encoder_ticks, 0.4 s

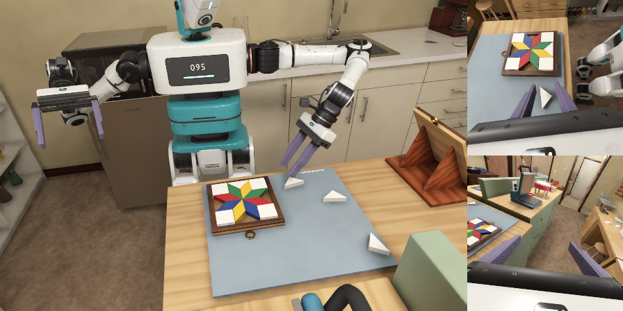R joints -8 56 45 141 -102 75 4, 433 -322 269, 84 31 -44, 40 -91 11, 128. L joints 93 88 -99 121 -67 60 -50, 382 263 82, 15 -56 -82, -96 -27 0, 48. Torso joints 358. Base. Camera 1144 90 669, -82 1 -57, 5 100 -6
1962,2683,2565,3658,892,2905,2095,128,3102,3049,927,3419,1291,2732,1479,48,358,0,0,2048

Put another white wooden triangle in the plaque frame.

1962,2684,2565,3659,891,2905,2095,128,3078,3063,914,3408,1287,2710,1447,48,358,0,0,2048
